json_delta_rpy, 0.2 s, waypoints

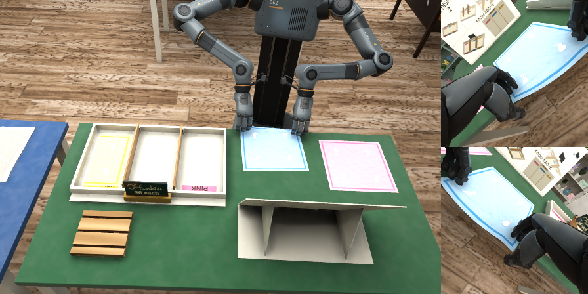R 558 -99 819, -8 -3 -100, 96 26 -8, 44, tips 17 16 124, 26 76 125, 6 77 124, -15 77 121. L 531 110 819, -9 0 -100, -99 -10 9, 46, tips 17 -16 124, 27 -81 125, 6 -77 125, -15 -77 121. Base. Camera 1618 -32 1825, -66 -10 -74, -20 98 4

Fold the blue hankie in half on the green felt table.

{"right": {"position": {"x": 0.0, "y": -0.3, "z": -2.2}, "rotation": {"roll": -0.2, "pitch": 0.3, "yaw": 0.0}, "grip": 0.47, "thumb": {"thumb_x": 0.1, "thumb_y": 0.1, "thumb_z": 0.0}, "index": {"index_x": 0.0, "index_y": 3.0, "index_z": 0.0}, "middle": {"middle_x": 0.0, "middle_y": 0.1, "middle_z": 0.1}}, "left": {"position": {"x": -7.2, "y": -0.9, "z": -2.1}, "rotation": {"roll": 0.0, "pitch": 0.5, "yaw": -0.1}, "grip": 0.47, "thumb": {"thumb_x": 0.1, "thumb_y": -0.1, "thumb_z": 0.0}, "index": {"index_x": -0.5, "index_y": 1.7, "index_z": 0.2}, "middle": {"middle_x": 0.0, "middle_y": -0.6, "middle_z": 0.1}, "ring": {"ring_x": -0.3, "ring_y": 0.2, "ring_z": 0.0}}}
